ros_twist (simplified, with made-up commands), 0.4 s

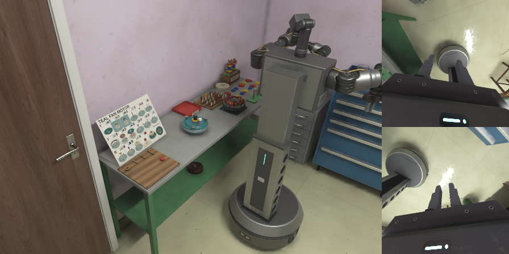R 447 -367 185, 0 1 -100, 73 -68 0, 19. L 489 6 190, 0 0 -100, -47 -88 0, 52. Base. Camera -1528 -576 1121, 63 55 -55, 66 -75 0

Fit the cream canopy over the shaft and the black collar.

right_twist: {linear: {x: 0.000, y: 0.000, z: 0.000}, angular: {x: 0.00, y: 0.00, z: 0.00}}
right_gripper: {position: 0.019}
left_twist: {linear: {x: -0.002, y: 0.028, z: 0.091}, angular: {x: 0.00, y: 0.00, z: 0.04}}
left_gripper: {position: 0.052}
cmd_vel: {linear: {x: 0.000, y: 0.000}, angular: {z: 0.000}}
